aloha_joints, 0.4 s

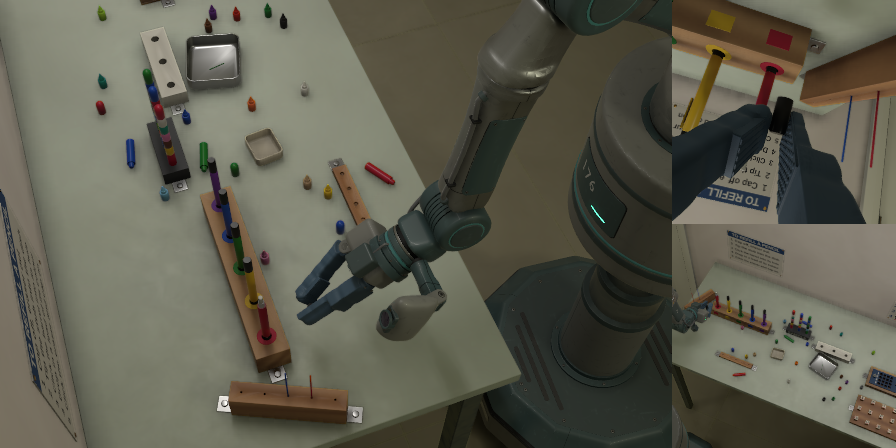R joints -14 47 122 10 -45 -2, 660 129 126, 82 9 -56, -10 99 0, 12. Torso joints 235. Base. Camera 755 701 1217, -13 -54 -83, -97 24 -1
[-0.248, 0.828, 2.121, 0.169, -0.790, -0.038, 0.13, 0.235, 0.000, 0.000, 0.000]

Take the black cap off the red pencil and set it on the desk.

[-0.253, 1.031, 2.047, 0.156, -0.918, -0.011, 0.00, 0.235, 0.000, 0.000, 0.000]
